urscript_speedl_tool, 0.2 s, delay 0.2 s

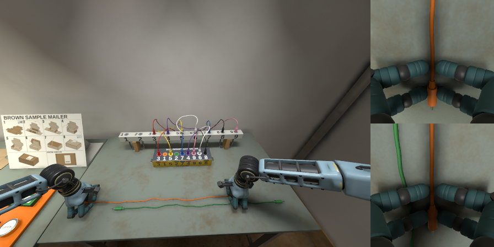R 215 603 260, -4 100 0, -4 0 100, 6, tips 19 -11 108, 19 12 108, -19 13 107, -19 -12 107. L -417 603 232, 4 100 0, 5 0 -100, 7, tips 19 11 108, 19 -12 108, -19 -13 107, -19 13 107. Base. Camera 1395, 0 59 81, 100 0 0

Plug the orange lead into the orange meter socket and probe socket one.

speedl(in_tool([0.000, 0.000, 0.000, 0.00, 0.00, 0.00]), a=5) # right
rq_move(255) # right
set_thumb([0.000, 0.016, -0.001]) # right
set_index([0.000, -0.016, -0.001]) # right
set_middle([0.000, 0.000, 0.000]) # right
set_ring([0.000, 0.000, 0.000]) # right
speedl(in_tool([0.000, 0.000, 0.000, 0.00, 0.00, 0.00]), a=5) # left
rq_move(255) # left
set_thumb([0.000, -0.018, -0.001]) # left
set_index([0.000, 0.014, 0.001]) # left
set_middle([0.000, 0.000, 0.000]) # left
set_ring([0.000, 0.000, 0.000]) # left
set_base([0.000, 0.000, 0.00])
